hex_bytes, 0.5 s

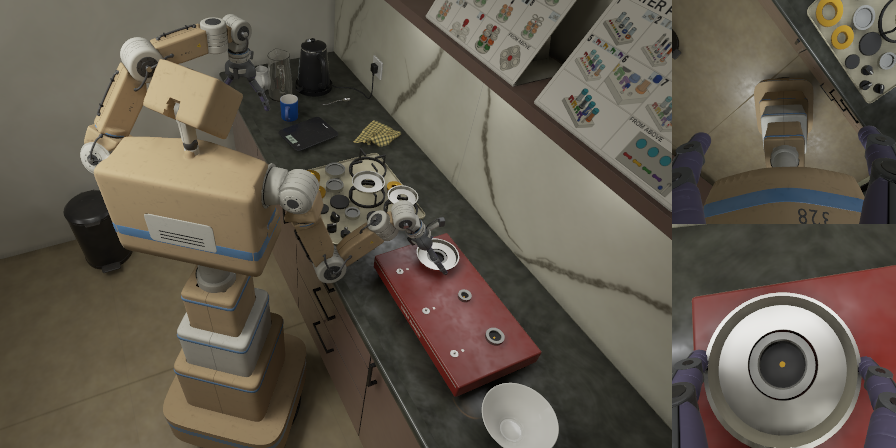R 361 1229 1073, 57 82 10, 18 0 -98, 126, tips 0 -74 146, 0 72 146. L -258 878 1370, 0 100 0, 97 0 -23, 126, tips 0 75 146, 0 -74 147. Base. Camera 1333, 2 72 70, 100 -3 0

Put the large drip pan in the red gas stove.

7AE7FC87480080080016B800800800800800800800800800800800800000800800800800800800800800800
